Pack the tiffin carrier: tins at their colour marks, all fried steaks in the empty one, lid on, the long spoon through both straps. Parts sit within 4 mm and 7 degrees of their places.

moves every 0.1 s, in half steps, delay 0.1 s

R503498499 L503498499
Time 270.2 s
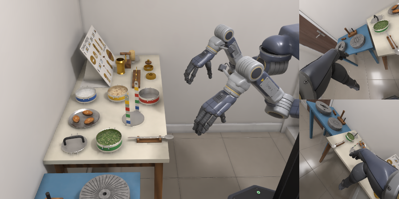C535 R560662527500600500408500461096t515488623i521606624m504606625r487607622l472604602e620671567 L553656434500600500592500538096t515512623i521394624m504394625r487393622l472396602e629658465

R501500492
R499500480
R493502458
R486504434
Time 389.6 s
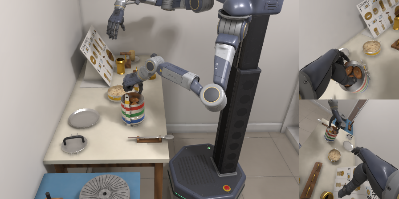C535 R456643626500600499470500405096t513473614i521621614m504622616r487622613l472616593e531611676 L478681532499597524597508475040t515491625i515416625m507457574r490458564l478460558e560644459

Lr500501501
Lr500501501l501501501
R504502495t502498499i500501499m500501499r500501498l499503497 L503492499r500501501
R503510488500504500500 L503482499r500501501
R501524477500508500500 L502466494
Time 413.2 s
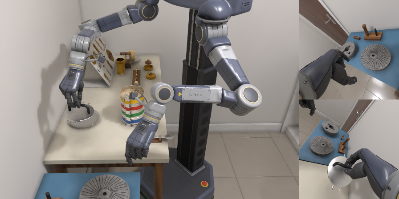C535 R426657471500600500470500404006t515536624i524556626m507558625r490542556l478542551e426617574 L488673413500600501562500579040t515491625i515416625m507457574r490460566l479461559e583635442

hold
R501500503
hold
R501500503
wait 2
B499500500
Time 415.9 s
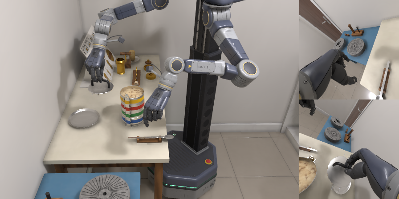C535 R441657521500600500469500405006t515536625i524555626m506557625r490543556l478542551e442617624 L502672462500600500563500578040t515491625i515416625m506457574r490460566l479461559e597635490

hold
R511492500500502500500
R523482501499504497500
R538470498499506497500
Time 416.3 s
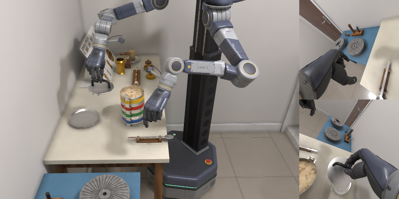C535 R443656520501600500468500405006t515536625i524555626m506557625r490543556l478542551e442617623 L502673462500600501563500578040t515491625i515416625m507457574r490460566l479461559e597635490

R548464494498508495500
R542470493498508495500
R527480498499506497500
R513488499
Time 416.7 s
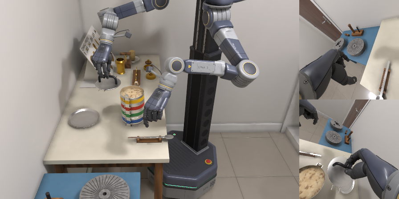C535 R451650519503600498463500407006t515536625i524555626m506557625r490543556l478542551e442615620 L502673462500600501563500578040t515491625i515416625m506457574r490460566l479461559e597635490

hold
R500498504
hold
R503500503
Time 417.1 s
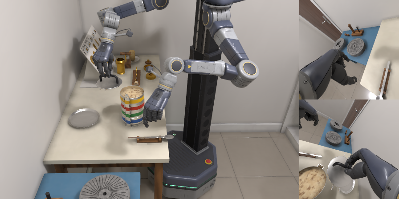C535 R451650519503600498463500407006t515536625i524555626m506557625r490543556l478542551e442615620 L502673462500600501563500578040t515491625i515416625m507457574r490460566l479461559e597635490

R510500506
R523502512
R540506519502502501500e500500500
R557510525e501504503
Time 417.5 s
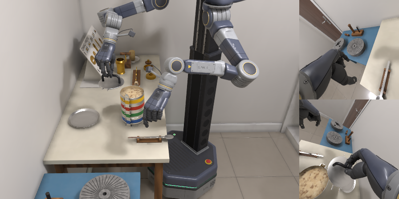C535 R456651521503600499462500407006t515536625i524555626m506557625r490543556l478542551e442615620 L502673462500600501563500578040t515491625i515416625m506457574r490460566l479461559e597635490

R564512528e504510502
R567512527500502500500e503510499
R567512527
R562512528
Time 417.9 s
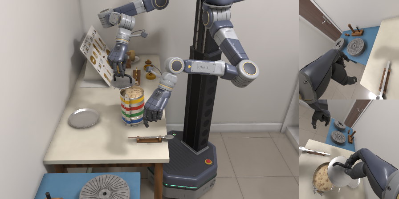C535 R470654526503600499461500408006t515536625i524555626m506557625r490543556l478542551e443618620 L502673462500600501563500578040t515491625i515416625m506457574r490460566l479461559e597635490

R544518520
R525524512502500501500
R510528506
R503530503
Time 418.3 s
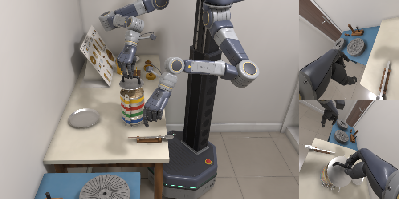C535 R477659529502600500461501408006t515536625i524555626m506557625r490543556l478542551e444621620 L502673462500600501563500578040t515491625i515416625m506457574r490460566l479461559e597635490

R501532503
R501530503e504512506
R501524503e502506505
R501516503
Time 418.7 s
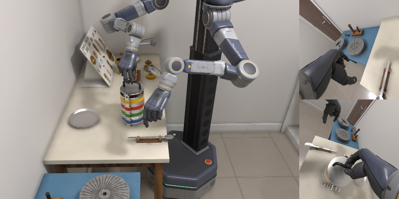C535 R477665529502600500461501408006t515536625i524555626m506557625r490543556l478542551e445624621 L502673462500600501563500578040t515491625i515416625m506457574r490460566l479461559e597635490

R501514503
R501510503
R501506503
hold
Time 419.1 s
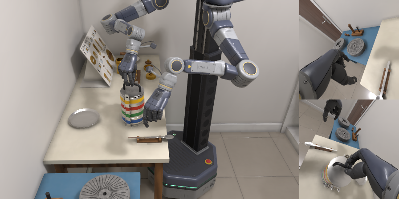C535 R477668529502600500461501408006t515536624i524555626m506557625r490543556l478542551e446625621 L502673462500600501563500578040t515491625i515416625m506457574r490460566l479461559e597635490

hold
hold
Rt502509498i499494498m500496498
R500500504t500499500i500499500m500499500
Rt500499500i500502500m500502500
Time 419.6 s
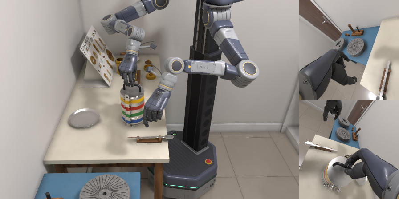C535 R477668529502600500461501408007t515535625i524556626m507557625r490543556l478542551e446625621 L502673462500600501563500578040t515491625i515416625m506457574r490460566l479461559e597635490

Rt500498500i500503500m500503500
Rt500497500i500504500m500504500
Rt500493500i500509500m500507500r500499502l500499501
Rm500506500r500500504l501498505
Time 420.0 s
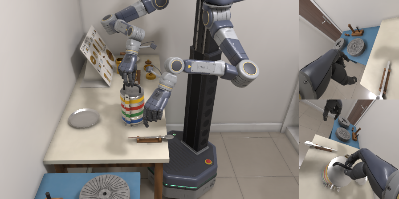C535 R477668529502600500461501408014t515532625i524560626m507561626r490543556l478542551e446626622 L502673462500600501563500578040t515491625i515416625m507457574r490460566l479461559e597635490

Rr500499503l500499504
Rr500498506l501498504
Rr500498505l501499504
Rr500499505l501500504
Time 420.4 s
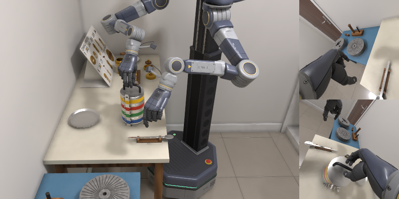C535 R477668529502600500461501408025t515527625i524567626m507566626r490540563l479539557e446626622 L502673462500600501563500578040t515491625i515416625m506457574r490460566l479461559e597635490

Rr500500502
Rr500500502
Rr500500501l500500501
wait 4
Li500498500m500500501
Lt500505500i502493501m499499512
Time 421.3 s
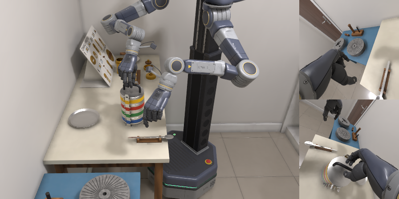C535 R477668529502600500461501408025t515526625i524567626m507566626r490540566l479539560e446626622 L502673462500600501563500578041t515491625i515416625m506457574r490460566l479461559e597635490

Lt500512500i505488501m498486535
Lt500518499i507483499m499463546
Lt500516498i506488498m501443535
Li504492498m502454515
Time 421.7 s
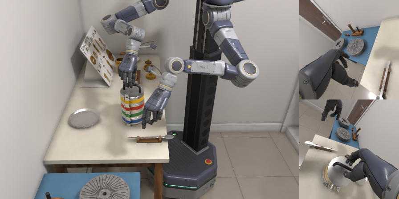C535 R477668529502600500461501408025t515526625i524567626m507566626r490540566l479539560e446626622 L502673462500600501563500578085t515509624i522398625m505421623r490460566l479461559e597635490

Li502496499m501473502
hold
hold
R501488503 L506506511498494499500t500492501i500513501m500509499
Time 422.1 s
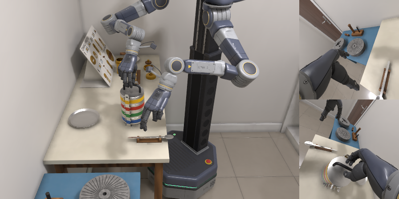C535 R477668529502600500461501408025t515526625i524567626m507566626r490540566l479539560e446626622 L502673462500600501563500578096t515512623i524394624m506394626r490460566l479461559e597635490

R501474503 L515518521498486499500t500488502i500516502m500511500
R501452509500502500500 L526534532496476498500t500485501i500513500m500512500
R501434520499504502500e486466498 L535546542495468496500t500488500i500511500m500512500
R502428542499506502500 L536550549495464496500t500490500i500511500m500512500
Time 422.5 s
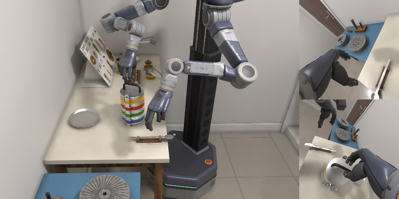C535 R477659531502600499460500409025t515526625i524567626m507566626r490540566l479539560e444621621 L507680468501600498549501587071t515496625i524412625m506409625r490460566l479461559e598642496

R499432565499508502500 L538550550495464496500t500488500i500512500m500512500e497540538
R499440571501510503500 L538550550495464496500t500489500i500505500m500510500e497536538
R500448563501510503500 L538550550495464496500t500497500i500504500m500505500e494536541
R501462546 L536552549495464496500t500497500m500503500e491536542
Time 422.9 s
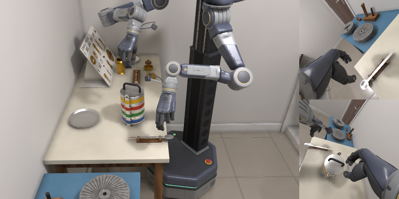C535 R477645544500600499453499412025t515526625i524567626m507566626r490540566l479539560e441616627 L515691478505600496523503597048t515485625i524422626m506422625r490460566l479461559e598651505

R499478528502504501500 L536550545495466496500t500499500
R499490513 L527536535495474496500t500494499i500504499m500504499r500499498l500500498
R501496503500500500500 L517522522497482497500t500499500i500501500m500501500r500499500l500500501
L510512513i500499500r500500501l500500501
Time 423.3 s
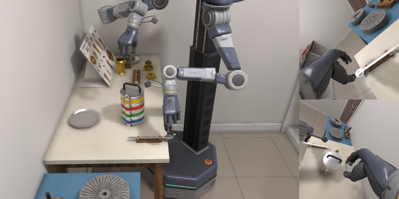C535 R476642548500600499452499412025t515526625i524567626m507566626r490540566l479539560e441614629 L521699486508599493503506600041t515482624i524426625m506425625r490459565l479461559e596656512

L505504504t500501500
hold
hold
hold
L502508501500498500500
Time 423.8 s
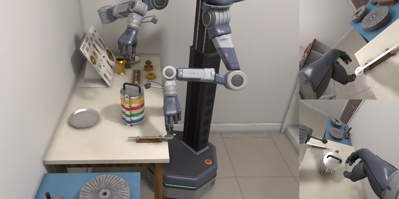C535 R477642547500600499452499412025t515526625i524567626m507566626r490540566l479539560e441614629 L522700486509599494502506600044t515483624i524424625m506424625r490460566l478461560e596656513

L502520501
L504536500500498500500
L505548498500496500500
L503554499
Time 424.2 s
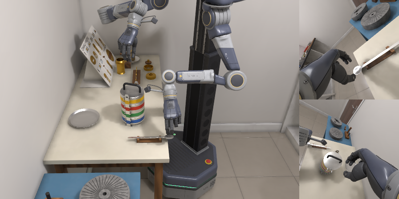C535 R476642547500600499452499412025t515526625i524567626m507566626r490540566l479539560e441614629 L522707486509599494500506600044t515483624i524424625m506424625r490460566l478461560e597657514

L502552501
L501540503
L501526503
hold
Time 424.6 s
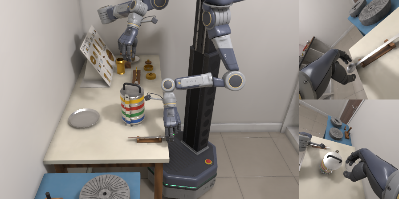C535 R476642547500600499452499412025t515526625i524567626m507566626r490540566l479539560e441614629 L522717486509599494499506600044t515483624i524424625m506424625r490460566l478461560e596658516

L502502501
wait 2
Lt500496500i500504500m500504500
L504500502t500495500i500505500m500505500
Lt500495500i500505500m500505500
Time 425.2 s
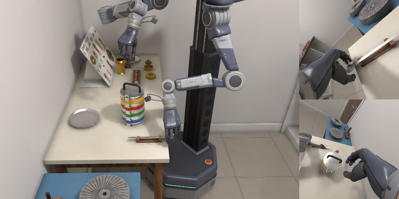C535 R476642547500600499452499412025t515526625i524567626m507566626r490540566l479539560e441614629 L522717486509599494499506600040t515481624i524426625m506426625r490460566l478461560e596658516

Lt500496500i500505500m500505500
Lt500496500i500505500m500505500
Lt500496500i500505500m500505500
Lt500496500i500505500m500505500
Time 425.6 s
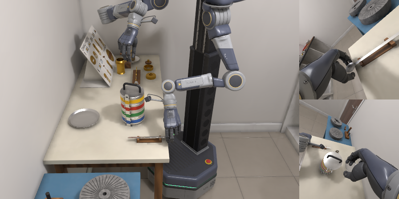C535 R476642547500600499452499412025t515526625i524567626m507566626r490540566l479539560e441614629 L522717486509599494499506600028t515475624i524433625m506433625r490460566l478461560e596658516

Lt500496500i500505500m500505500
Lt500496500i500505500m500505500
Lt500501500i500501500m500505500
Li500499500m500505500
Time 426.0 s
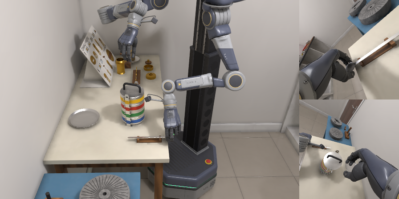C535 R476643547500600499452499412025t515526625i524567626m507566626r490540566l479539560e441614629 L522717486509599494499506600019t515472625i524438626m506439625r490460566l478461560e596658516

Lm500505500
Lm500505500
Lm500506500
Lt500497500i500502500m500501500
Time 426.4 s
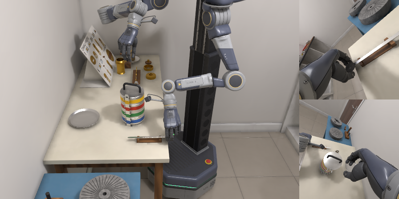C535 R476642547500600499452499412025t515526625i524567626m507566626r490540566l479539560e441614629 L522717486509599494499506600019t515474625i524436626m506445626r490460566l478461560e596658516

L502498501t500493499i500504499m500501498r500500499l500500499
L504498500r500500497l501500497
L510496502t500495499i500503499m500502499
L514496502r500500497l501500497
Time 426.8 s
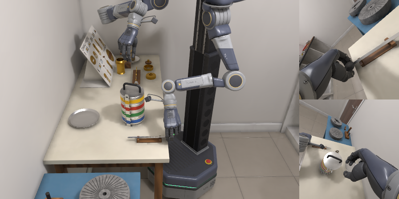C535 R476643547500600499452499412025t515526625i524567626m507566626r490540566l479539560e441614629 L523717486509599494499506600011t515469624i524440625m506447624r490460564l479461558e597658516

L519498501l500499498
L521500502t500498500m500501500r500499498
L523498501
L521498502t500498500m500501500
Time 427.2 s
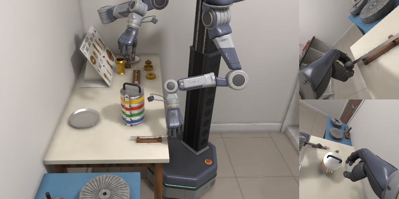C535 R477642547500600499452499412025t515526625i524567626m507566626r490540566l479539560e441614629 L527717486509599494499506600009t515468624i524441625m506448624r490459561l479460555e601656515

L514500502i500501500
L508500501t500500499
L504500502t500502500i500499500m500499500
Lt500503500i500497500m500497500
